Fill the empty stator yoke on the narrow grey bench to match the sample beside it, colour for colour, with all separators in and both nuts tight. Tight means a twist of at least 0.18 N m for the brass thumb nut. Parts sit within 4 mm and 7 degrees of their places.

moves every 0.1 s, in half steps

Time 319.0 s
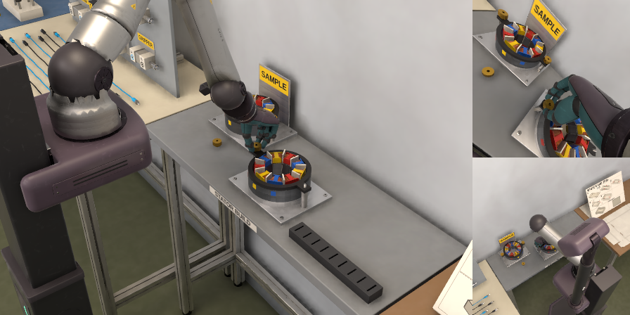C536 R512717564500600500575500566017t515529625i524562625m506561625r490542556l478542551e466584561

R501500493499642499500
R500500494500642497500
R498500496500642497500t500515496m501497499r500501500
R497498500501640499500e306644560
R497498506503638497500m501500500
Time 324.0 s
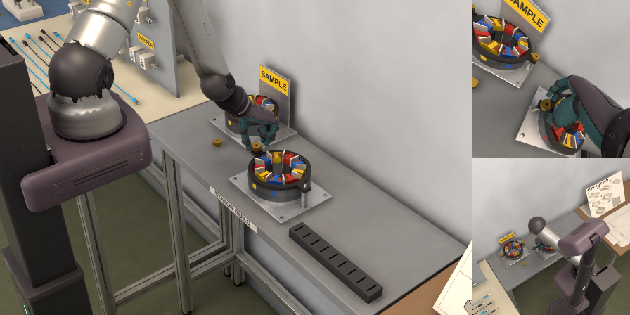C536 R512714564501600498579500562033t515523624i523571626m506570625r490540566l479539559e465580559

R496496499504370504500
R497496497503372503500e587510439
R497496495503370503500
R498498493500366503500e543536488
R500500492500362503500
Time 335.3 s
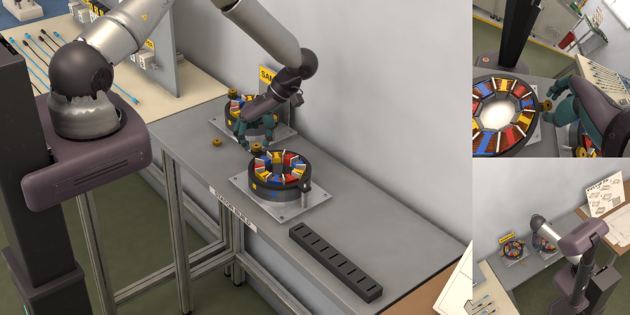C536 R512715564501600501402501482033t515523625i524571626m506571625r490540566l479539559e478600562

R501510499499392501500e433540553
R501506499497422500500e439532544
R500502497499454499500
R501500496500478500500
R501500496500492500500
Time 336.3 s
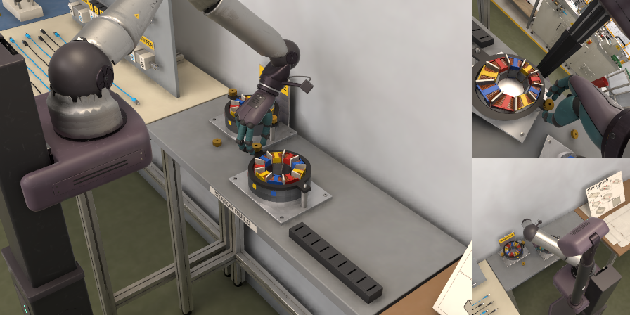C536 R512717564500600500427500432031t515524625i524570626m506570625r490540566l479539559e468606570

Rt500506500i500494500m500495500
Rt500506500i500494500m500495500
Rt500500499i500494500m500495500
Ri500499499m500495500
Rt501505499i499497499m500500499
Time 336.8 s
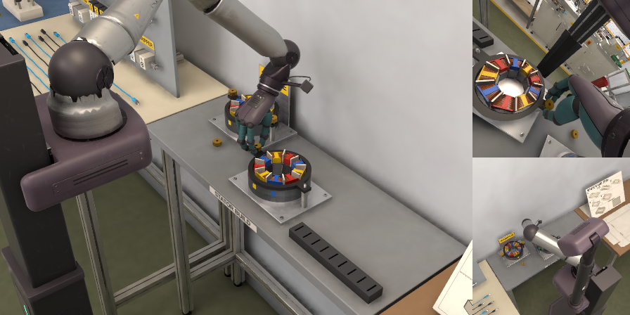C536 R512717564500600500426500432020t515527625i524563626m506563626r490540566l479539559e468606570

Rt501512498i499495499m500499499r500500499l500501499
Rt502516496i499493498m500496498r500500497l501500497
Rt501513497
R497500497500504500500r500500497l501501497
R497500497500514500500i499493498r500500497l501501497
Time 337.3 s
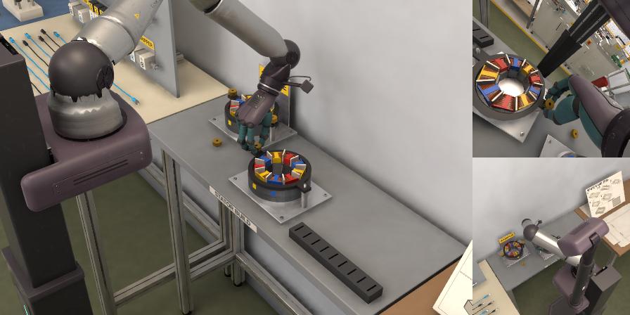C536 R512717564500600500426500432018t515530625i524563626m506563625r490540563l479539557e468606570

R498498496500532500500
R498498496501564499500t502514496i498492498r500500497l500500498
R498498496501594499500t502515496m500495498l500500498
R497500497503620500500t503516496r500501497
R499500499501634501500t503517495i499492497l500501498
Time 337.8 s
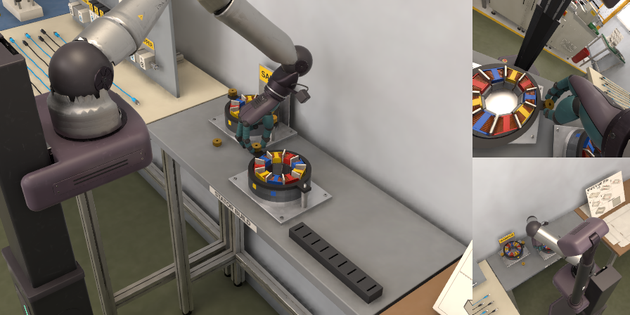C536 R512717564501600499406501467018t514530625i524562626m506562625r490540559l479540553e475604566

R499498499501642501500r500501498
R499498499501644501500r500501499
R499498499503646500500
R499498499503646500500
R499498499503646500500t504516495r499501499l500501500
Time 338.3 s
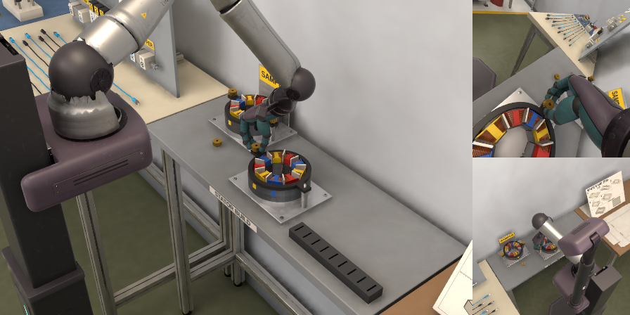C536 R512717564501600500432501573017t514530625i525562625m506562625r490541557l479541551e481595557

R500498500501646501500e489448479
R500498500500646500500
R500498500500646500500
R499498499500642500500e444468520
R499498499500640500500
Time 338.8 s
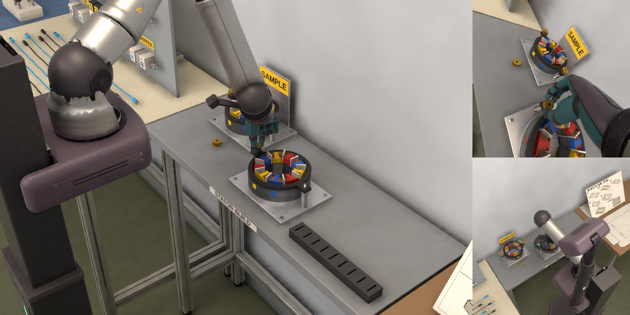C536 R512717564500600500532500595017t515529625i525562625m506561624r490542556l478542551e476585555

R499498499499640499500
R500498497500640497500e368504569
R500498497500642497500
R500500494500642497500
R498500496499642499500
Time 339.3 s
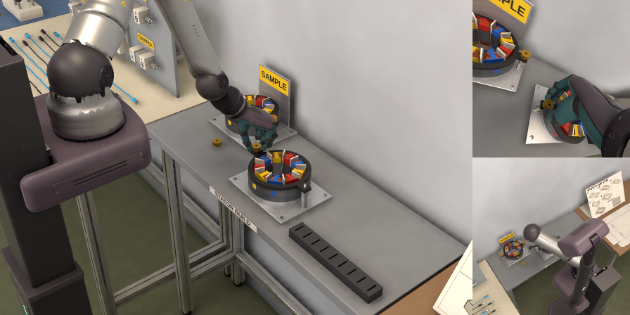C536 R512717564500600500595500531017t516529625i525562625m506561624r490542556l478542551e450587569

R499500499501638499500e290628569
R497498503501636499500t501518495i498492498m500499500r500501499
R499498504501636499500
R500498503500638497500
R500498503499642499500t506517496
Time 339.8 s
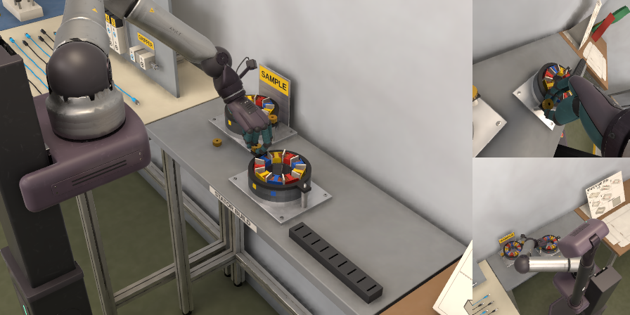C536 R512717564500600501568501427017t512529624i524561625m506561624r490543556l478542551e420613580

R500498500497644500500
R501498499499644501500
R501498499499644501500t507517495m500496498
R503500497499646501500e634516489
R503500497499640501500
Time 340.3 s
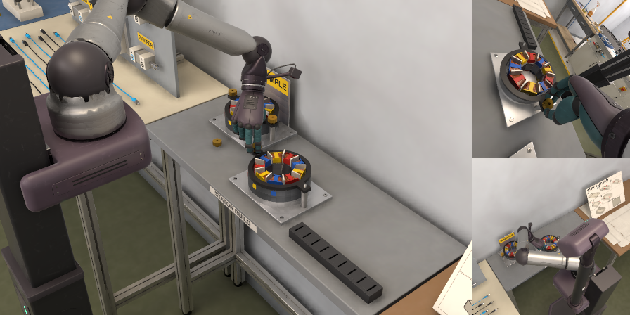C536 R511717564501600501480501402017t513530624i524562626m506561624r490543556l478542551e441622580

R501498496500632503500
R501498496500608503500e588496477
R503498494501578501500
R500498494500548500500t508516495i498490497
hold
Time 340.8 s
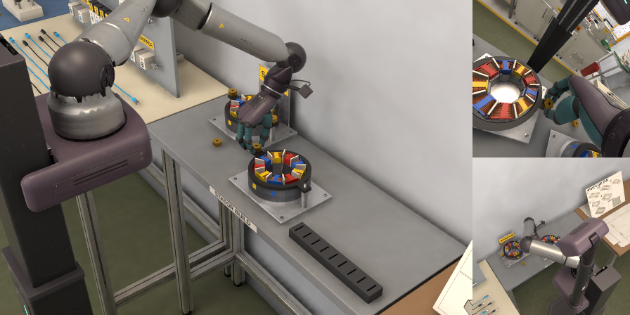C536 R512717565501600500413501450017t513530624i524562626m506562624r490543556l478542551e458622577

hold
R501498493
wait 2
Rt504512497i498493498m500498499
Rt501503500i500498500m500499500
Rt500499500i500501500m500501500
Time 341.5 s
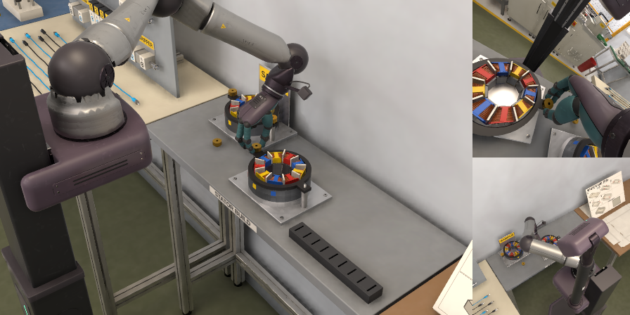C536 R512717565501600500411500454018t514529625i524563626m506561624r490543556l478542551e459621576

Rt500497500i500503500m500503500
Rt501495500i500507500m500506500r500500501
Rt502494499i500508499m500509500r500499502l500500503
Ri500505499m500506500r500498506l501498505
Rt500498500m500503501r500499504l500499503
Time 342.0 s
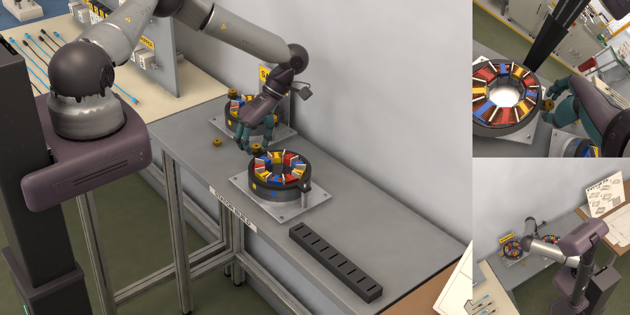C536 R512717564501600500411500454034t515522624i524571625m506570624r490541560l478541555e459621576

R499498499501498501500r500497504l501498504
R500498497501486501500t500501500r500498503l500499504
R500496497500470500500i500499500r500499503l501499503
R500494497500442500500l500500502
R499490499500414500500r500500502e432506519
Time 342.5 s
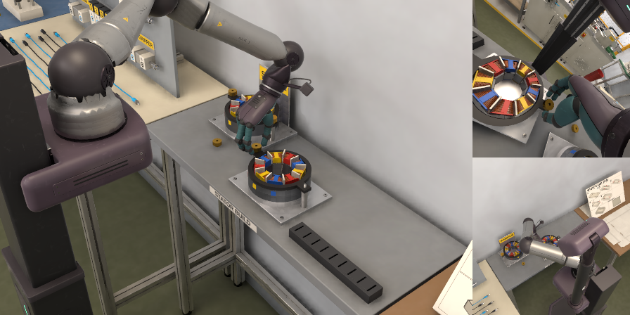C536 R512717564500600500424500435032t515523624i524570625m506571625r490540564l478539559e456621577

R500488497500388500500r500500502e402504522
R500488497499374499500e382500520
R500490497499366499500r500501501e376494515
R500492497499362499500e370486507
R500494497499360499500e372478498
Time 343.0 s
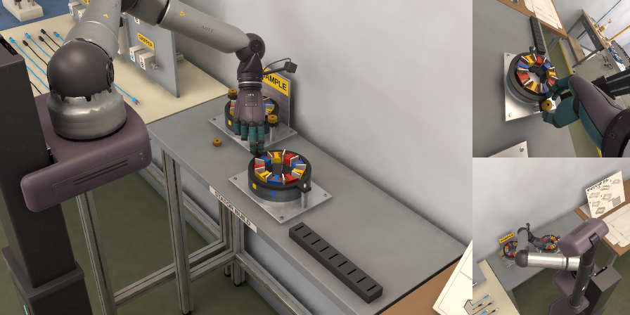C536 R512715564500600501508501400032t515523624i524570625m506571625r490540566l478539559e433620581

R499498499499360499500
R499498499499362499500
R500498497499362499500
R500498494500364497500
R500498494500366497500
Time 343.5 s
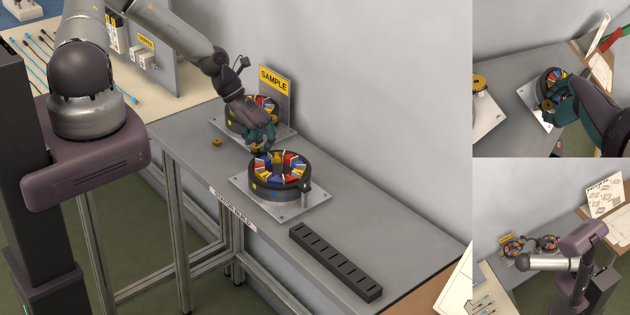C536 R512715564499600500589501455032t515523624i524570625m506571625r490540566l478539559e420606578

R500498494500366497500
R500496497500364497500e708370421
R499494504504364498500
R495494509506364500500e688444405
R493498507506368503500e662472409
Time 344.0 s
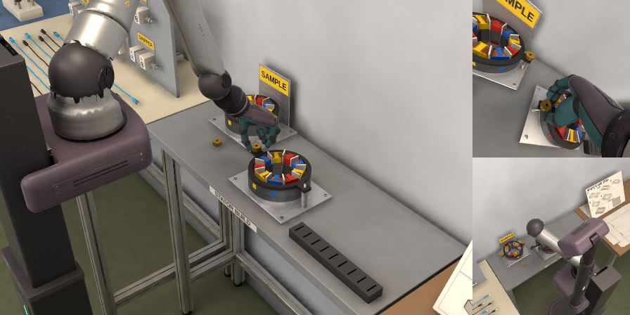C536 R513715564501600498591500542032t515523624i524570625m506570625r490540566l478539559e459582563

R493502502506370503500e637492416
R494506497503376503500
R497508495503384503500
R498508493503406503500
R500508492500432503500
